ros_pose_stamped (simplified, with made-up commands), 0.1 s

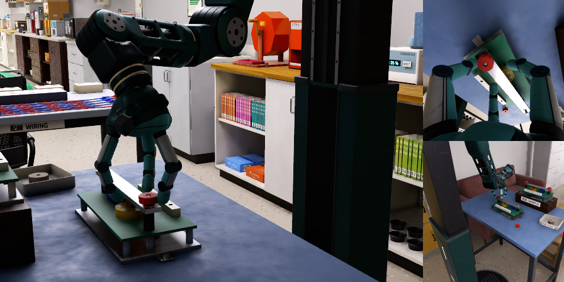R 419 221 935, 0 -1 -100, 48 -87 0, 58, tips 0 -41 153, 31 18 152, -31 18 152. Base. Camera 681 1061 1202, -40 -89 -21, -91 41 -1
pose: {position: {x: 0.4187, y: 0.2213, z: 0.9350}, orientation: {x: 0.968, y: 0.250, z: -0.003, w: 0.002}}
gripper: {position: 0.0583}
thumb: {thumb_x: 0.0000, thumb_y: -0.0405, thumb_z: 0.1529}
index: {index_x: 0.0312, index_y: 0.0180, index_z: 0.1524}
middle: {middle_x: -0.0311, middle_y: 0.0179, middle_z: 0.1522}
base: {forward: 0.0000, left: 0.0000, turn_left: 0.000}

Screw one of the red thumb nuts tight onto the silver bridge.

pose: {position: {x: 0.4245, y: 0.2264, z: 0.9361}, orientation: {x: 0.969, y: 0.248, z: -0.001, w: 0.002}}
gripper: {position: 0.0567}
thumb: {thumb_x: 0.0000, thumb_y: -0.0371, thumb_z: 0.1521}
index: {index_x: 0.0313, index_y: 0.0179, index_z: 0.1523}
middle: {middle_x: -0.0313, middle_y: 0.0178, middle_z: 0.1522}
